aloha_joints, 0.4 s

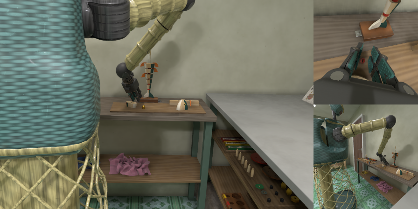R joints 108 37 31 112 39 58 -50, 763 -309 51, 55 -30 -78, -48 -88 0, 25. Torso joints 722. Base. Camera -826 -316 463, 96 -7 -28, -6 -100 3
[1.893, 0.637, 0.543, 1.952, 0.689, 1.004, -0.874, 0.23, 0.722, 0.000, 0.000, 0.000]

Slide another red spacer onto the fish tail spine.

[1.873, 0.631, 0.543, 1.941, 0.675, 1.001, -0.861, 0.23, 0.722, 0.000, 0.000, 0.000]
